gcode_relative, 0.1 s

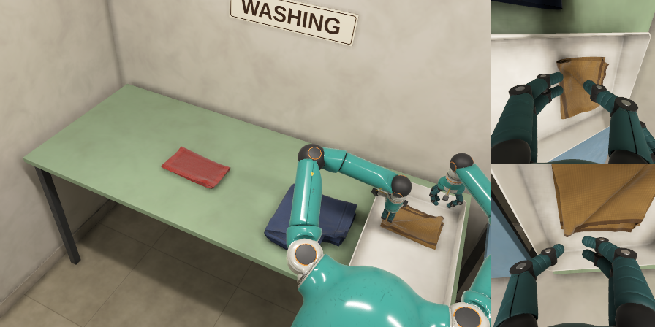R 672 -119 126, 20 -3 -98, 5 100 -2, 26, tips 0 -22 145, 12 21 146, -12 21 146. L 535 46 119, 43 0 -90, 90 -7 43, 30, tips 0 24 146, 12 -23 147, -12 -23 147. Base. Camera -712 46 1297, 68 33 -66, 47 -88 3

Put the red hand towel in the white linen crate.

T1 G91 G1 X0.0 Y0.0 Z0.0 A0.0 B0.0 C0.0 S26.6
T2 G91 G1 X0.0 Y0.0 Z0.0 A0.0 B0.0 C0.0 S30.5
M100 (base) -0.1 4.1 0.0
